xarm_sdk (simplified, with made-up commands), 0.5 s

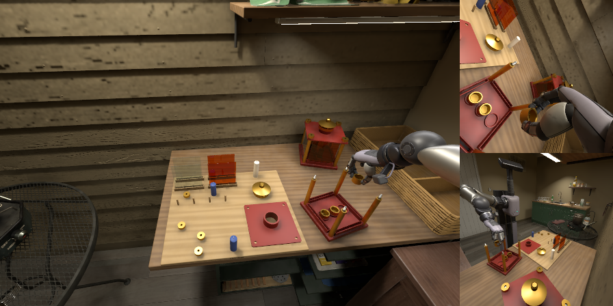R 563 -388 168, 5 -16 -99, 95 31 0, 21, tips 12 21 104, 20 54 105, 5 55 105, -9 36 47. Base. Camera 137 -5 594, 79 -2 -61, -2 -100 0
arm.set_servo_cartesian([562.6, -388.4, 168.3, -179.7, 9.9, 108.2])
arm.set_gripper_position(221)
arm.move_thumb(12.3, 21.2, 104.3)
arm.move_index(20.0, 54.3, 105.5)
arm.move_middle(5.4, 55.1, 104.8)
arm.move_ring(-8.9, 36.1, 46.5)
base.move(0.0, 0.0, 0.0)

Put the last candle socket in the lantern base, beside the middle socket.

arm.set_servo_cartesian([563.0, -387.7, 152.9, -179.7, 12.3, 110.7])
arm.set_gripper_position(66)
arm.move_thumb(14.3, 39.2, 99.2)
arm.move_index(18.4, 45.1, 102.6)
arm.move_middle(5.1, 47.2, 101.8)
arm.move_ring(-8.8, 36.2, 46.5)
base.move(-0.1, -0.2, 0.0)
